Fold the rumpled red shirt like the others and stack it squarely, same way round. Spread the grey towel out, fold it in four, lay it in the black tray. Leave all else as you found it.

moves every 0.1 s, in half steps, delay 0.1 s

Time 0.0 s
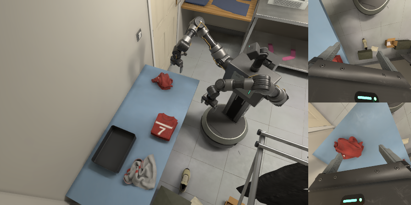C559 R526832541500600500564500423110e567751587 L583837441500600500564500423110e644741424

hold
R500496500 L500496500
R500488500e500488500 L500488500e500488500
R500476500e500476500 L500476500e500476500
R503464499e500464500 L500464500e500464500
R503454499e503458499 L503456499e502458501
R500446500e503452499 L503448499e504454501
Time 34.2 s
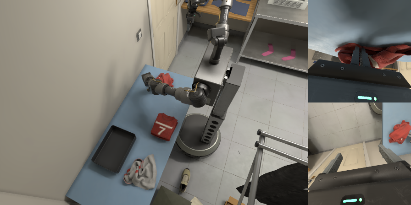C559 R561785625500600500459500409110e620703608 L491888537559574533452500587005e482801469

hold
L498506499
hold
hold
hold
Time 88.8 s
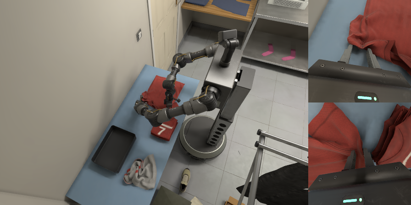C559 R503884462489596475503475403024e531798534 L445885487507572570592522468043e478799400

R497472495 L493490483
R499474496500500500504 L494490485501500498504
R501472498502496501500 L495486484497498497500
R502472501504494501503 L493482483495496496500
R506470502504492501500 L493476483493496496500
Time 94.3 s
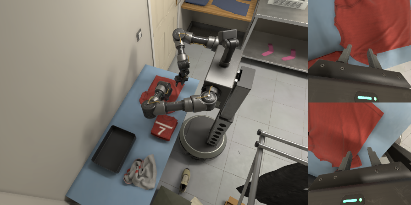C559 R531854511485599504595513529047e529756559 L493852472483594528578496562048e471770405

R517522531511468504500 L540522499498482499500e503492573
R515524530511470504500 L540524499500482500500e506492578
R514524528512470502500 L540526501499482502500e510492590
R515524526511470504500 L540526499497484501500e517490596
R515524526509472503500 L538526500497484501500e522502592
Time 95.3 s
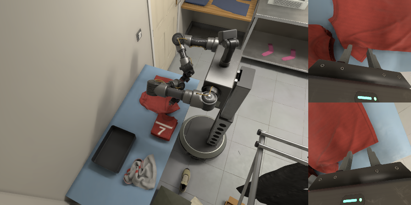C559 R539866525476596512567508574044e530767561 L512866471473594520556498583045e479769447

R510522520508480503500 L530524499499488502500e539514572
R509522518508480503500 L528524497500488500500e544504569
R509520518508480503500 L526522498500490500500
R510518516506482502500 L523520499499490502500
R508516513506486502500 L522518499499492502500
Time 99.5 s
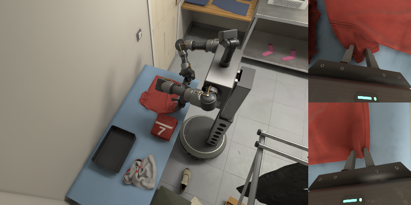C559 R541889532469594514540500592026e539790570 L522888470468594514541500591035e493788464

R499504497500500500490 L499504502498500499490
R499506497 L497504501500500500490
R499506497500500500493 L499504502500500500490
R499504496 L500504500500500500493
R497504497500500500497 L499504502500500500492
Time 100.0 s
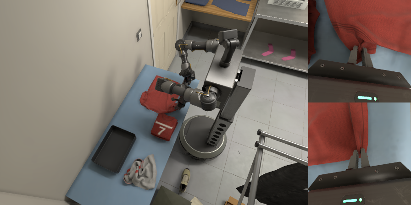C559 R541888531469594514540500592009e538790570 L522888471468594514541500591010e493788464

R497504497
R499504497
R499504497 L499504502
R499504497
hold
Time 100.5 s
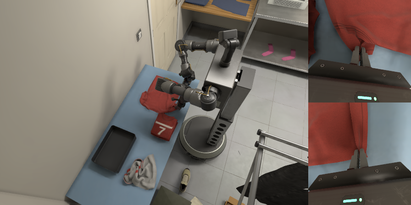C559 R540888531468594514540500592004e538790569 L523888471468594514541500591006e493788465

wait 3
R500506500
hold
hold
R500502500497500497500 L497498501499500497500
R498500499497500495500e513506525 L497492503497500495500
R497496501496502492500e518506529 L495486503498500493500
R497492501496502492500 L495482503496500492500e473486468
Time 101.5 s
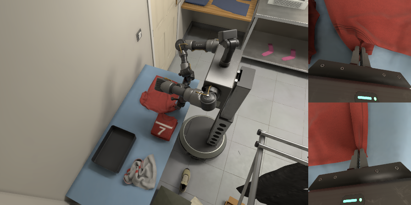C559 R540888530471595513540500592004e539790570 L522888471470595513541501591006e492787464

R497490503495500490500 L493480502497500491500e468484458
R496490501495500490500 L491478503497498491500e464484455
R495488503496500488500 L488476504496500488500
R494486504494500487500 L487476506496500488500
R492486506494500487500 L485474508496500488500
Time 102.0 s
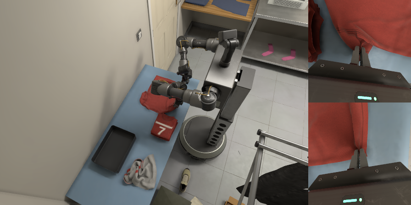C559 R539886531480597509541500591004e541787576 L520882472478597509541500591006e485782455

R492486506494502485500 L482474509494500487500
R489486507492500485500 L476474509494500485500
R487486506492500485500 L473474510494500485500
R485488508492500485500 L469476511494500485500
R483488507493500483500 L467478517492500485500
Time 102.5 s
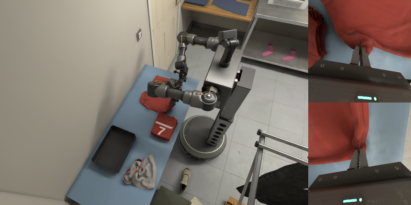C559 R536882533492600503541500591004e544782582 L514875474490599504541500591006e478773445

R482490509491500482500 L465480516493500483500
R482490509491500482500 L463484517493500483500
R481492513491500482500 L461488517495500484500
R479494512491500482500 L458492518492498485500
R478496510493500483500 L458496518492498485500
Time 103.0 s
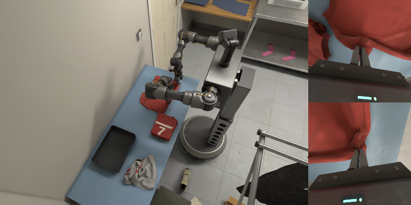C559 R532880535508600496541500591004e545778585 L505871478504600498541500591006e475767438

R480498510493500483500 L460500520493500483500
R482500511493500483500 L460504518495500484500
R482502511491500482500 L461506517494500485500
R482504509491500482500 L463510515492500485500
R484504510493500483500 L466512514492500485500
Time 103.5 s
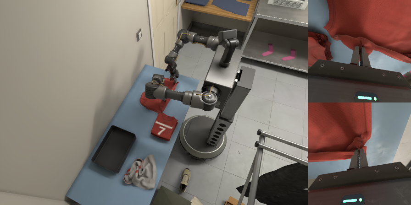C559 R526880538523597489541501591004e543777584 L495872483518598492540500592006e475768438

R484506510493500483500 L468516513494500485500
R485508508493500483500 L471520511494500487500
R488508504494500485500 L475522511494500487500
R490508505494500485500 L480520510494500487500
R492508506494500487500 L483520507493500489500
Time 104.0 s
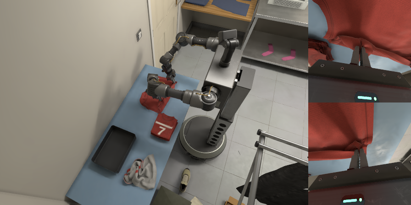C559 R523881540536592484541500591004e540779578 L487876486531594487540500592006e479772446

R494508504494500487500 L485520506495500490500
R495508503496500488500 L488520504495500490500
R496508501497500491500 L491518503497500491500
R496508501497500491500 L493518502496500492500
R499506502497500491500 L495516503496500492500
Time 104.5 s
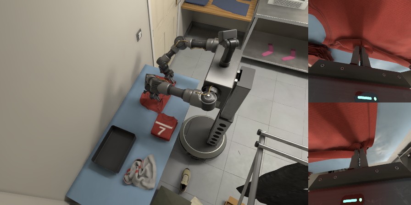C559 R521883540546587479541500591004e536783570 L484881488539590483540500592006e485779456

R499506502496500492500 L497512503497500495500
R497506501497500495500 L497510501497500495500e525528525
L497506501e518522516
L500504500
hold
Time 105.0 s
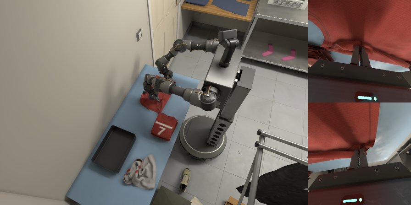C559 R521885541550584477541500591004e534785564 L483884488543588481540500592006e491785462

hold
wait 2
R502500501
hold
R502500501
hold
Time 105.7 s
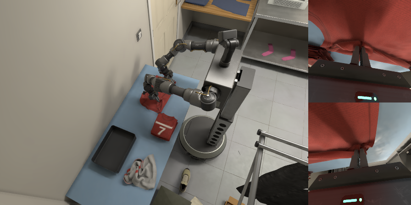C559 R521885541550584477541500591004e534785564 L483884488543588481540500592006e490786462

hold
R503502499 L503500499
R507502498 L505500497 B502500500
R512500496 L510500495 B505500500
R515500494 L515500492 B508500500
R518500491 L520500492 B510500500
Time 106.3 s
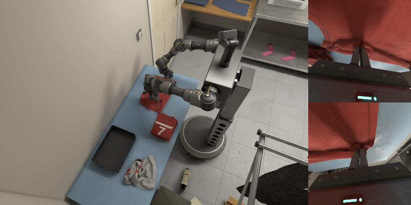C559 R522885541550584477542500591004e534785566 L484884488543588481540500592006e489785461

R523502489 L522500490 B512500500
R527500488 L527500488 B513500500
R530500487 L530500487 B514500500
R530500487 L530500487 B515500500
R530500487 L530500487 B515500500
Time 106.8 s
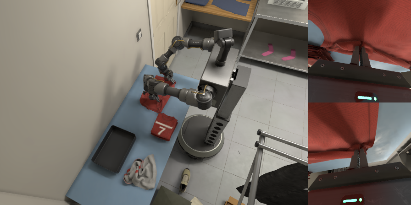C559 R521885541550584478541500591004e531785574 L484884488543588481540500592006e478784457

R527500488 L527500488 B514500500
R525500487 L525500487 B513500500
R525500489 L525500489 B511500500
R521500492 L520500492 B509500500
R516500495 L515498494 B507500500
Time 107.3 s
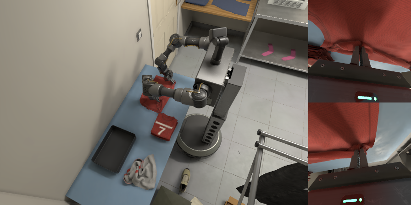C559 R521885541550584477542500591004e527786582 L483884488543588481540500592006e468783454

R509500497 L510498495 B504500500
hold
hold
hold
hold
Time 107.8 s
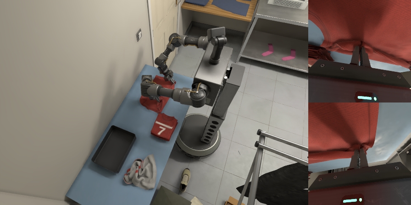C559 R522885541550584477542500591004e526787584 L484884488543588481540500592006e465784453

hold
R500498500499500497500 L500498500499500497500
R499496502497500495500 L500494500497500495500
R499494502497500491500 L500492500496500492500
R499494502496500488500 L500490500495500490500
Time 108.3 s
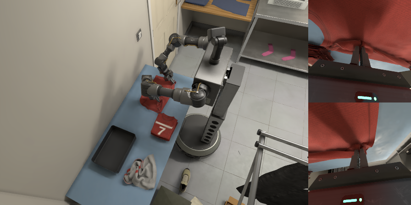C559 R521884541551583477542500591004e526787583 L484883488545587480540500592006e466784454

R499492504494498487500 L501488498496500488500
R501492504492498485500 L501488498494500487500
R499490504493500483500 L501486498494500487500
R499490504493500483500 L501484498494500485500
R499488504493500483500 L499484497492502485500
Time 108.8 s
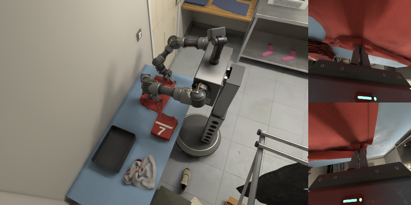C559 R521882542561574473541500591004e522788577 L484881487553581476540500592006e469784460

R499488504493500483500 L500486500492502485500
R499490504493498483500e477500442 L502486501494500485500
R498490506492498485500e480504441 L500486500494500487500
R498490506494498485500e487516439 L500486500496500488500
R499492502495500490500e494532441 L502488501497500491500
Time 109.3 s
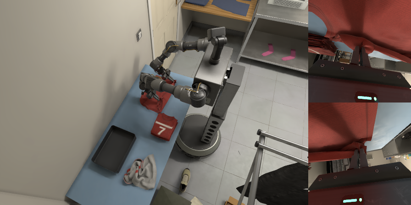C559 R521880543571563468541500591004e517789564 L484877487563572472541500591006e475785469

R501494498e499524464 L503492499497500495500e506494508
Re501510485 L503494499497500497500e499490502
Le500494500
L502500501
hold
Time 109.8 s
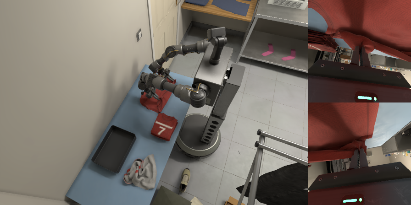C559 R521878543574559467541500591004e516793557 L484875487567568471540500591006e477784472

hold
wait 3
R500498500
hold
hold
R500500500
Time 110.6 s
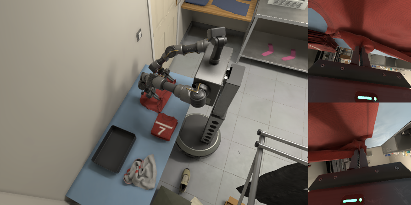C559 R521878543574559467541500591004e516793557 L484875487567568470540500591006e477785472

hold
hold
R498500499e502492507 L495502503501500503500
R497502501501500503500e501490515 L488506504503500505500
R497502503503502505500e501492522 L485508506504500508500
R496504505503502505500e502492520 L485508506504500508500
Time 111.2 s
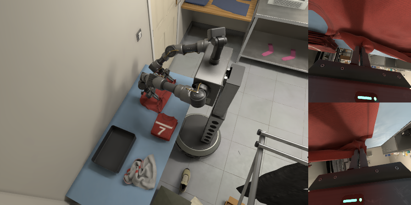C559 R520878543573560467541500591004e516792558 L483875488566570471540500591006e477785472

R497504503503500505500e501492517 L487508506504500508500
R495502503e502488513 L488508504503500505500
R495502503503500505500e501490517 L489506503503500505500
R495502503503500505506e503490516 L491504503502500507504
Re503490511 L493502502502500507500
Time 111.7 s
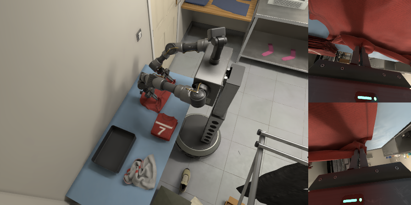C559 R519879544571563468541500591004e517789562 L480877489562574473541499591006e477785472

R499502502501500503515 L495504503503500505514
R499500502
R497500503499500502510 L497502501501500503509
R497500501499500502500 L497502501
R499502502501500503509 L497502501501500503510
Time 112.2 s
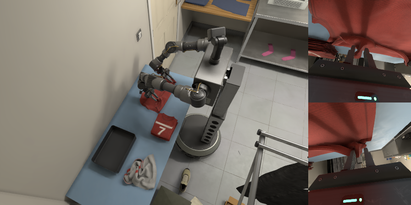C559 R518880544569565469541500591029e517788564 L479878490559577474541500591029e475784470

R499502502 L497502501501500503500
R497500501501500503510 L497500501501500503509
R497500501 L495500503501500503500
R497500503501500503500 L495500503501500503500
R497500503503500505500 L495500503503500505500
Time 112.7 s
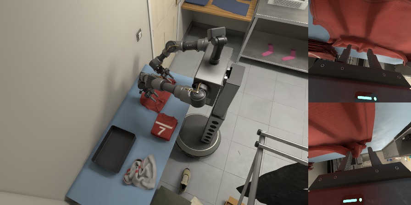C559 R518880545568566469541500591048e517788565 L478879490557578475541500591048e475784470

R494498504504500508500 L493498502504500508500
R492496506504500508500 L493494502504500508500
R490492505504500508500 L492492504504500508500
R488490504503500509500 L491490503502500507500
R488488504503500509500 L490490505502500507503
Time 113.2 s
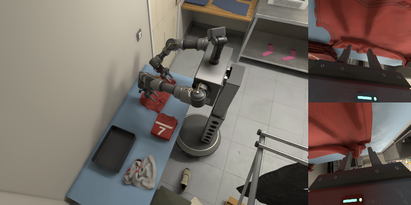C559 R516879546564571471541500591048e518785570 L476878491553582477541499591048e472782466

R488488504503500509500 L490488505504500508500
R487488506505500510500 L491486503504500508500
R488486504505500510500 L491484503504500508500
R488484504505500510500 L493484502504500508503
R488484504506500515500 L493484502505500510503
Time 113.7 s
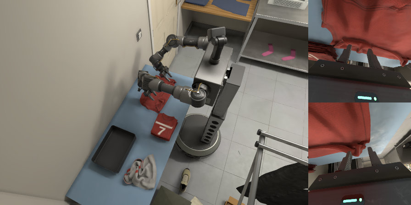C559 R513876547558577474541500591048e520780576 L474875492547586479541500591048e469777463

R488484504508500520500 L492482504506500513500
R490482505510500522500 L492482504508500515500
R488480504511502523500 L495480503507500517500
R486476504511502525500 L493476502507500517500
R486474504509500524500 L493474502508500515500e483480467
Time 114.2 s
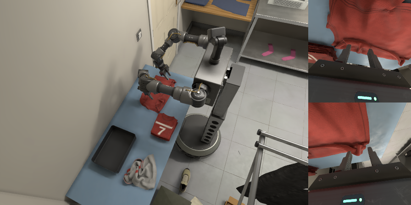C559 R510872548544587480541500591048e524774585 L472870493537592484541500591051e464772455

R486472504510500522500 L493474502508500515500
R488472504511500523500 L493472502508500515500
R488470504511500525500 L493470502507500517500
R490470505510500522500 L495470503508500515500
R492480504506500515500 L499480502505500510500
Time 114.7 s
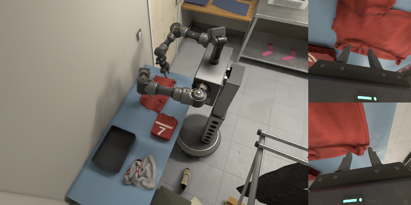C559 R507865549525596489541500591048e528766593 L470864493523597490541500591051e460765447

L500492500
R498500499
hold
hold
R512504496503500505500 L512506496503500505497
